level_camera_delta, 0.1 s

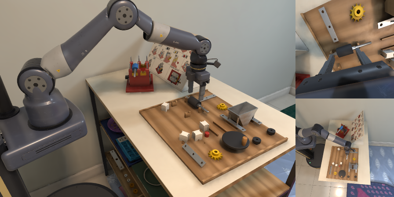R 200 500 873, 0 100 0, 43 0 -90, 68. Base. Camera 1423, -2 51 86, 100 3 0

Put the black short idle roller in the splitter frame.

R498515500501496499500 B500500500
